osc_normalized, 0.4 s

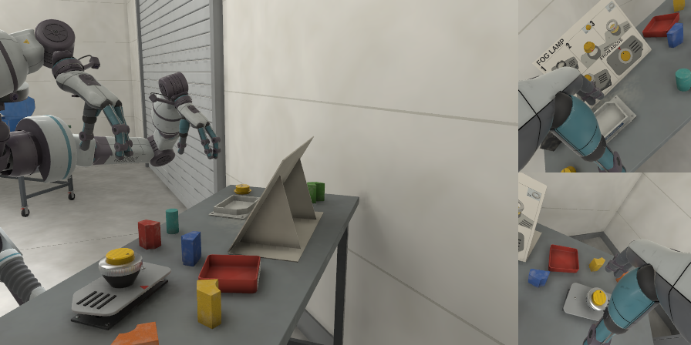R 719 -24 313, 0 0 -100, 100 0 0, 119, tips 21 -14 152, 30 130 154, 6 130 155. L 525 483 205, 0 0 -100, -100 0 0, 119, tips 21 14 152, 30 -130 154, 6 -130 154. Base. Camera 1548 -623 474, -55 80 -22, 82 57 0

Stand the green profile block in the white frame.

[0.000, 0.000, 0.000, 0.000, 0.000, 0.000, -1.00, 0.000, 0.000, 0.000, 0.000, 0.000, 0.000, 0.000, 0.000, 0.000, 0.000, 0.000, 0.000, 0.000, 0.000, 0.000, -1.00, 0.000, 0.000, 0.000, 0.000, 0.000, 0.000, 0.000, 0.000, 0.000, 0.027, 0.177, 0.000]
